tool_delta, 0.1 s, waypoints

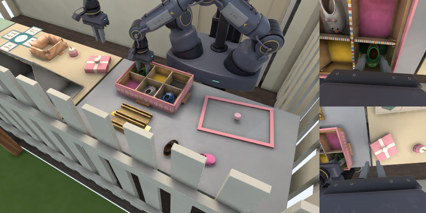R -296 551 871, 0 100 0, -88 0 47, 20. L -107 701 808, 0 100 0, -88 0 47, 39. Base. Camera 732, -3 77 63, 100 4 0

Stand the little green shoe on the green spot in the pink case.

R500500500499500499500 L500500509500500500511 B500499500
